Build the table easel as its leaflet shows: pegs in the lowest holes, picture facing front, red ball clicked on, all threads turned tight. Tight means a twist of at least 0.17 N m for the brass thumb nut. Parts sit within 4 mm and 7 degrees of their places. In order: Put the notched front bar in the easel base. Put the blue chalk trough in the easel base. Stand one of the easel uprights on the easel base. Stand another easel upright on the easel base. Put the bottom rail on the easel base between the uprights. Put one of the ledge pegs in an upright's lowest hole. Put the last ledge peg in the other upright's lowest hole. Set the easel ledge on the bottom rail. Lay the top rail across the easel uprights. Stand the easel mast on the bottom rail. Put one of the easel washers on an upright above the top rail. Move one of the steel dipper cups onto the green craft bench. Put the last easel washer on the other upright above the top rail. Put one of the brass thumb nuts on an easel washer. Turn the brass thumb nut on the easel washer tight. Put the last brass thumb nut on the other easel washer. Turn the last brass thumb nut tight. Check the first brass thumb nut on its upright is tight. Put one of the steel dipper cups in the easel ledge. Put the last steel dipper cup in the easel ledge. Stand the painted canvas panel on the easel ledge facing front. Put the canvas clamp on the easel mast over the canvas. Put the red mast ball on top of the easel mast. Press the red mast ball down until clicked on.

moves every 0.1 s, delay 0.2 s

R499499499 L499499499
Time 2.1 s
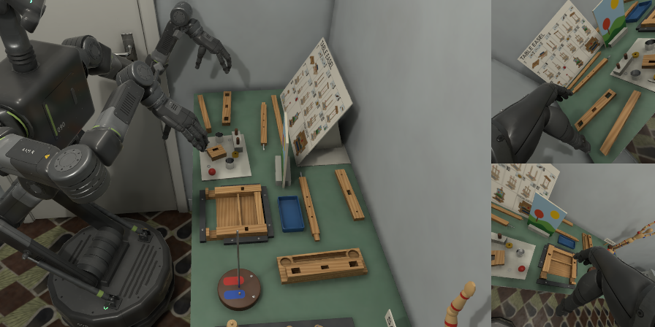C545 R457691469500600500597500477096t515488623i521606624m504606625r487607622l472604602e415652398 L469710591500600500403500524096t515512623i521394624m504394625r487393622l472396602e402723595

hold
Li501500500r500511501l500502501
Li502500500m501500500r500542494l502524507
Li502500500m502500500r502563467l506554496
Lr503549448l507560468
Lr502521458l505536455
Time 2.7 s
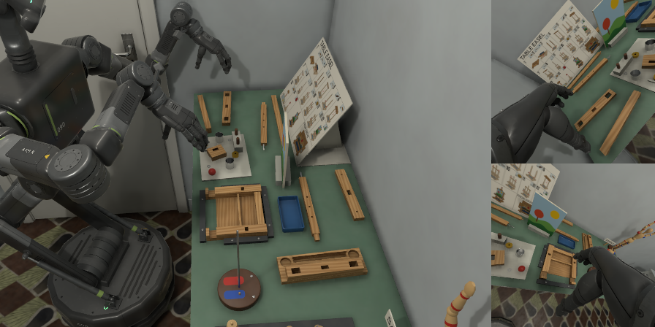C545 R458691469500600500597500477096t515488623i521606624m504606625r487607622l472604602e415652398 L469710591500600500403500523096t515512623i523395624m505394625r487425619l473413608e402723595

Ll501510466
hold
Li500502501r500499495l500499494
R496495493500499499500 L497504493500499498500t500495501i500508501m500505500e491505500
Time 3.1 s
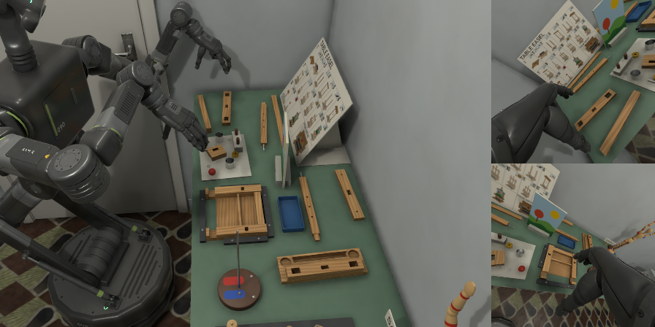C545 R458691469500600500597500477096t515488623i521606624m504606625r487607622l472604602e415652398 L469710591500600500403500523096t515512623i523394624m506394625r490460570l478462564e402723595

R491489483500497497500 L494514483500497496500e476511501
R485481471500496495500 L491524471499495494500t500491501i501510500m500510500e461516501
R480476463500494494500 L489531463498493493500t500488501i501511500m500512500e455522493
R478475458500493493500 L488535459498492492500t500487500i500511500m500512500
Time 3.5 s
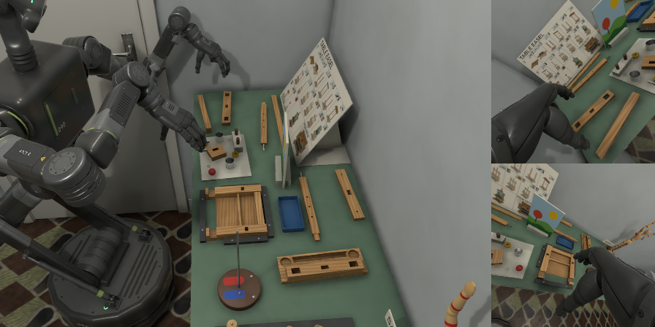C545 R456689465502600500598498479096t515488623i521606624m504606625r487607622l472604602e413652395 L468713588503600500402503521092t515507624i523403626m506399625r490459566l478461560e398725595

R477478456500493493500 L488537459498492491500t500489500i500511500m500512500
R478482455500493493500 L491532472498490492500t500490500i500511500m500512500
R478486454500493493500 L495526492497487494500t500489500i500512500m501512500
R477491453500492492500 L497518510498484499500t500490500i500505500m501511500
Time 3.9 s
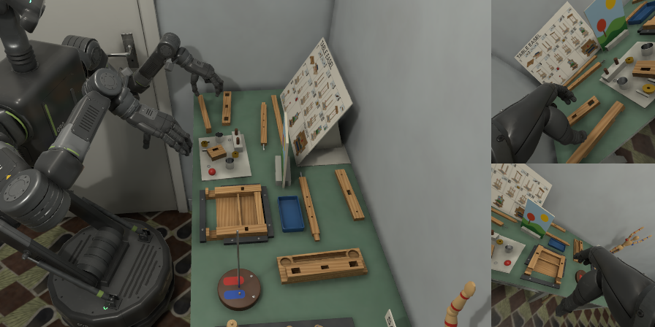C545 R448680449512599500599488488096t515488623i521606624m504606625r487607622l472604602e400651378 L464727572514599498402514510061t515492625i524417626m506415625r490459566l478461560e382735588

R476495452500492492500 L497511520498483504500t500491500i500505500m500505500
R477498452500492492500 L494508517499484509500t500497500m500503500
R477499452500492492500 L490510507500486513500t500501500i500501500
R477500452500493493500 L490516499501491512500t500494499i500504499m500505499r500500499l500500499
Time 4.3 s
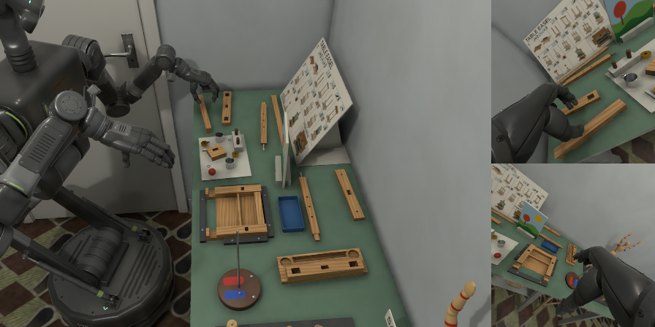C545 R439677431523597502597477498096t515488623i521606624m504606625r487607622l472604602e376656362 L462734576514599498402514489039t515481625i524427626m506426625r490459566l478461560e373741580

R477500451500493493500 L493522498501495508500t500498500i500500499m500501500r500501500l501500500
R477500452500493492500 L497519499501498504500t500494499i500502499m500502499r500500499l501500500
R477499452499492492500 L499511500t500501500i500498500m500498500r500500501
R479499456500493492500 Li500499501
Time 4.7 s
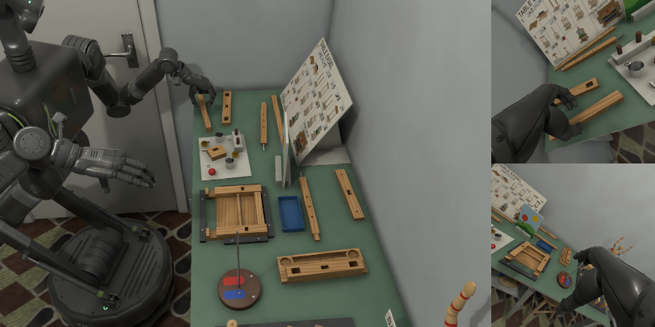C545 R430677412532595505594468508096t515488623i521606624m504606625r487607622l472604602e343663355 L459741576501600500403501478034t515478624i524429625m506429625r490460566l479461559e375741580

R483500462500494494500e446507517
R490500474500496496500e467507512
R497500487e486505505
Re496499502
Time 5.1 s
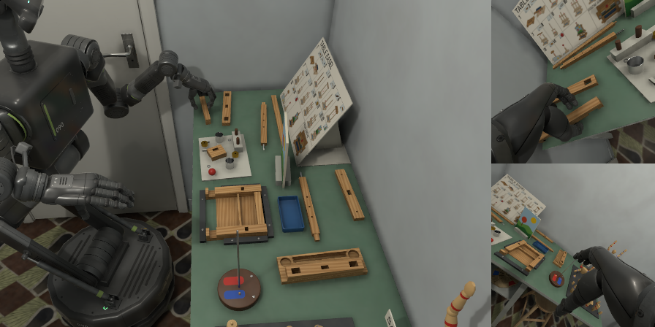C545 R422676396541591508589458517096t515488623i521606624m504606625r487607622l472604602e313665361 L458742576500600500403500477035t515478624i524428626m506428625r490460566l479461559e373741579

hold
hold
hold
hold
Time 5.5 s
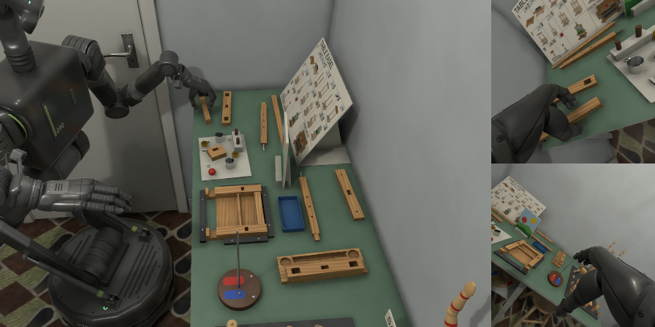C545 R422677394541591509589458518096t515488623i521606624m504606625r487607622l472604602e310666362 L458743576500600500403500477035t515478624i524428626m506427625r490460566l479461559e373741579

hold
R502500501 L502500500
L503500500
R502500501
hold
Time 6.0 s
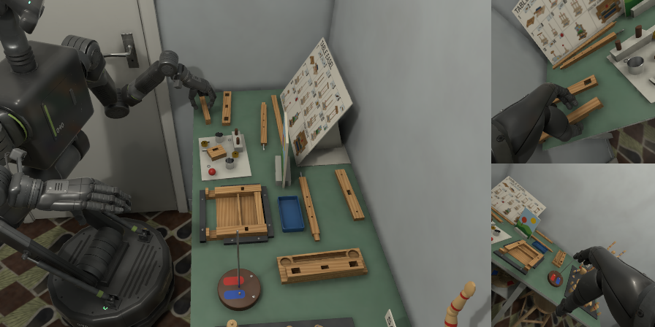C545 R422677394541591509589458518096t515488623i521606624m504606625r487607622l472604602e310666362 L458742576500600500403500477035t515478624i524428626m506427625r490460566l479461559e374741579

hold
L500495512
L499491524
L499490534
L499494534
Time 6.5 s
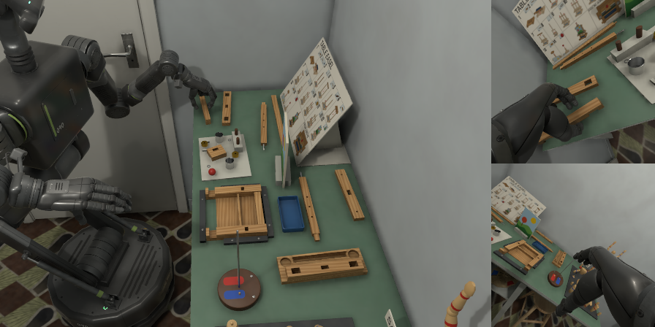C545 R422677394541591509589458518096t515488623i521606624m504606625r487607622l472604602e310666362 L459742577500600500403500477035t515478624i524428626m506427625r490460566l479461559e374741580

L500505524
L500515511
L500514502
hold
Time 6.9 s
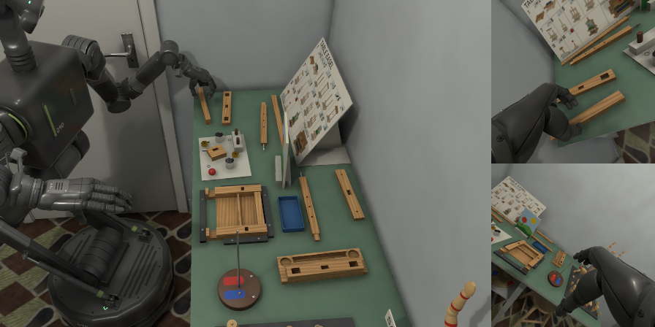C545 R422677394541591509589458518096t515488623i521606624m504606625r487607622l472604602e310666362 L458740590500600500403500477035t515478624i524428626m506427625r490460566l479461559e373739585

L501501500
hold
hold
L501507500
L501513499
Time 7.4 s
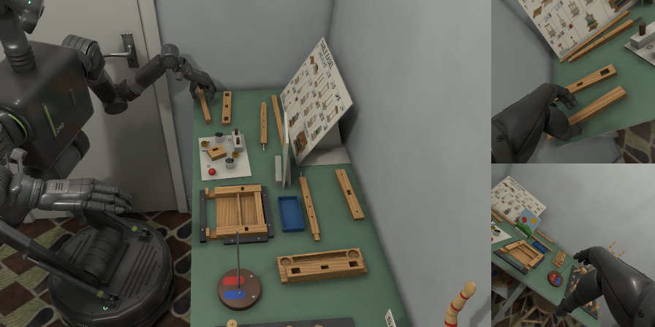C545 R422677394541591509589458518096t515488623i521606624m504606625r487607622l472604602e310666362 L458743590500600500403500477035t515478624i524428626m506427625r490460566l479461559e371739583

L501515499
L501512499
hold
L501503500
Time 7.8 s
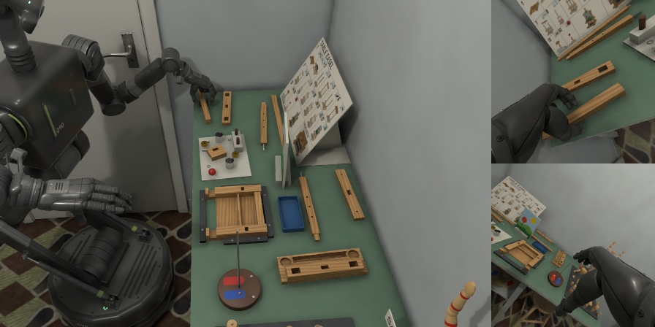C545 R422677394541591509589458518096t515488623i521606624m504606625r487607622l472604602e310666362 L458748590500600500403500477035t515478624i524428626m506427625r490460566l479461559e369740582

hold
Lt500498500i500503500m500502500
Lt500495500i500506500m500504500
hold
Lt500496500i500506500m500504500
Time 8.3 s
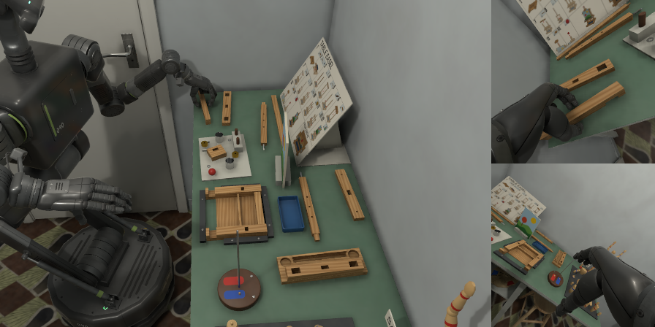C545 R422677394541591509589458518096t515488623i521606624m504606625r487607622l472604602e310666362 L458749590500600500403500477035t515478624i524429626m506428625r490460566l479461559e368740581

Lt500496500i500506500m500504500
Li500506499m500504500
Lt500496500i500506499m500504500
Lt500501500i500501500m500504500
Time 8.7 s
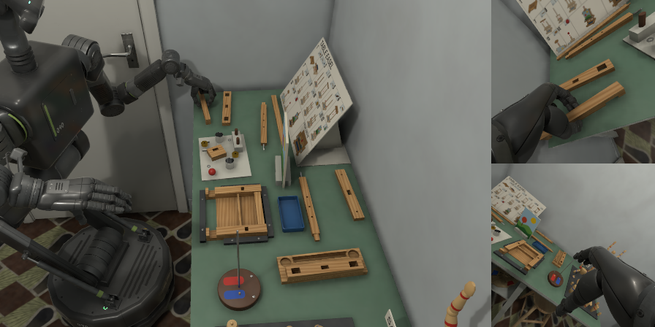C545 R422677394541591509589458518096t515488623i521606624m504606625r487607622l472604602e310666362 L458749590500600500403500477023t515472624i524436626m506433625r490460566l479461559e368740581

Lm500504500
Lm500504501
Lm500504500
Lt500495499i499503499m500501499r500500499
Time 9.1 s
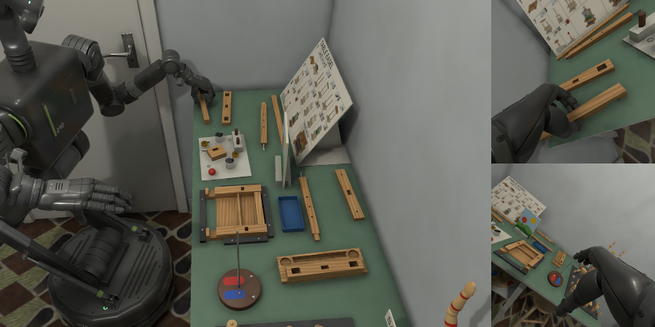C545 R422677394541591509589458518096t515488623i521606624m504606625r487607622l472604602e310666362 L458749590500600500403500477019t515472624i524439626m506438625r490460566l479461559e368740581

Lt501486497i499507498m500504498r500500497l500500498
Lt502479494i498510497m499507496
L501499500t502479493i498510496m499509495r500500497l501500497
L501495500t502479493i498511496m499510495r500500497
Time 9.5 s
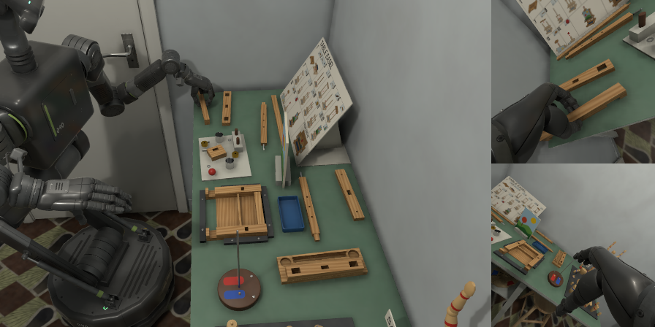C545 R422677394541591509589458518096t515488623i521606624m504606625r487607622l472604602e310666362 L458749590500600500403500477016t515471624i524440625m507439625r490460565l479461559e368740581

L501489499r500500497l501499497
L502482496r500500497
L503477493r500500497l500500498
L504474491r500499497l500500498
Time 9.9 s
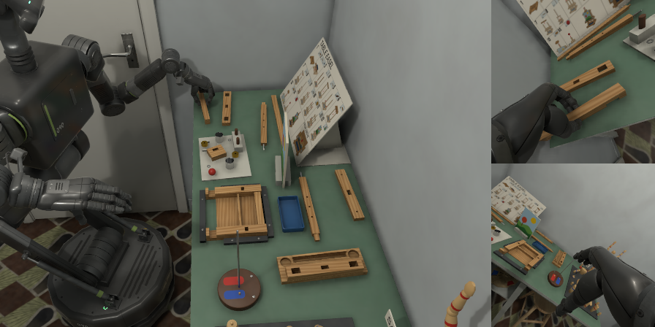C545 R422677394541591509589458518096t515488623i521606624m504606625r487607622l472604602e310666362 L458747590500600500403500477015t515470624i523440625m506440625r490460562l479461555e369740582

L504476491
L503484494
Lr500499498l500499499
hold
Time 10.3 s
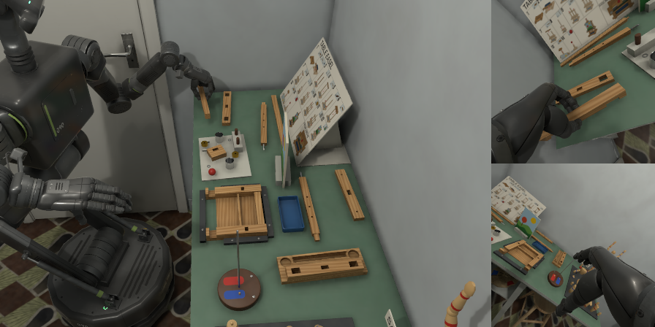C545 R422677394541591509589458518096t515488623i521606624m504606625r487607622l472604602e310666362 L459738587500600500403500477015t515470624i523440625m506440625r490459558l479460553e375739584

hold
L503500485500501499500m500509496r499499499l500499499
L504499468
L506499452500502498500
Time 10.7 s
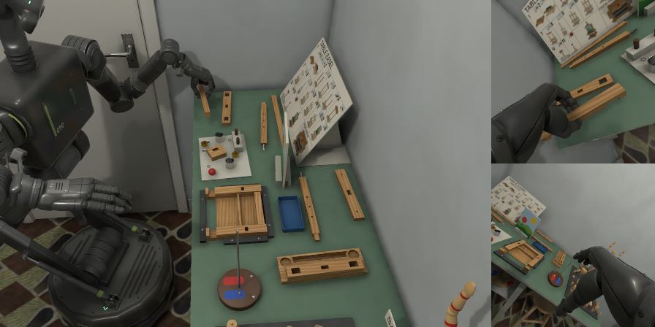C545 R422677394541591509589458518096t515488623i521606624m504606625r487607622l472604602e310666362 L459737586500600500403500477015t515470624i523440625m506440625r490459557l479459552e376738585

L507499446500502498500
L507499443499502498500
L507498442499502498500
L507499442499502498500
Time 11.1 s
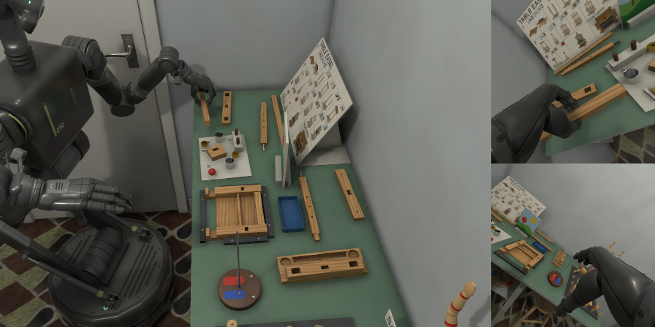C545 R422677394541591508589458518096t515488623i521606624m504606625r487607622l472604602e310666362 L461737570502600501402503479015t515470624i524440625m507440625r490458556l478458551e380741580

L507499441500502498500
L507499442500502498500
L508499442500502498500
L507499442499502498500
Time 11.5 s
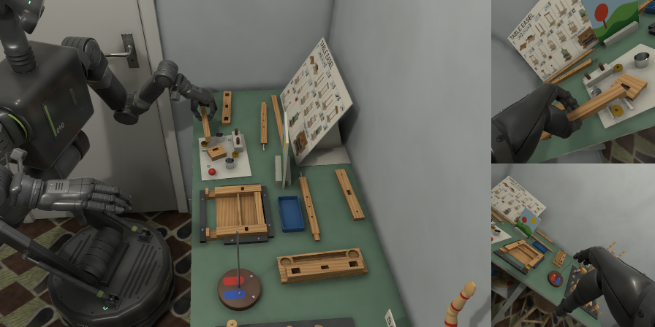C545 R422677394541591508589458518096t515488623i521606624m504606625r487607622l472604602e310666362 L463736548505600500402505482015t515470624i524440625m507440625r490458556l478458551e387743570

L507498442499502498500e520499469
L507498442499502498500e524495477
L507499443499502498500e529491484
L507500443499502498500e526491478
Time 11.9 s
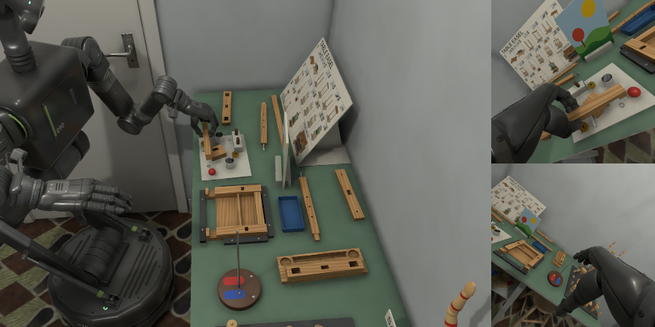C545 R422677394541591509589458518096t515488623i521606624m504606625r487607622l472604602e310666362 L466736524508600500402508484015t515470624i524440625m507440625r490458556l478458551e395744557

L507499443500502498500
L507498442500502498500
L507499442499502498500
L507499443499502498500
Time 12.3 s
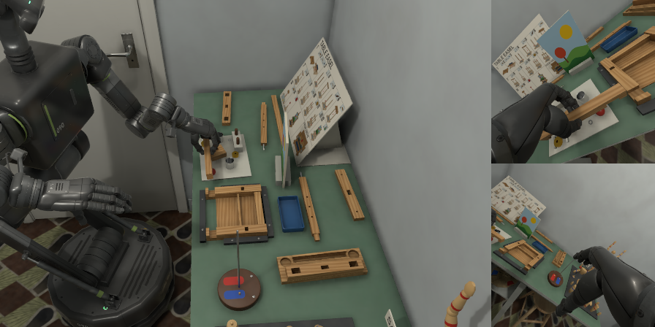C545 R422677394541591508589458518096t515488623i521606624m504606625r487607622l472604602e310666362 L469736502511599500402511486015t515470624i524440625m507440625r490458556l478458551e405741548

L506499443499502498500e516486465
L506498443499502498500e526479474
L506498444499502498500e533474479
L506499444500502498500e533470478
